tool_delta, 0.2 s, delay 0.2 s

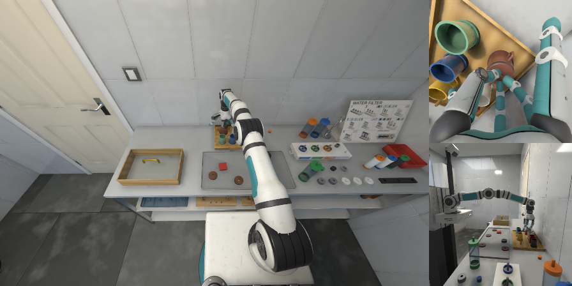R 72 736 780, 0 100 0, 33 0 94, 8, tips 0 -11 147, 100 -32 140, 7 10 146, -8 10 147, -98 -32 141. Base. Camera 820, 0 77 64, 100 0 0

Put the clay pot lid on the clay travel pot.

R500499502500500500504t500499500i500500500m501502501r499502500l501500501 B500500500
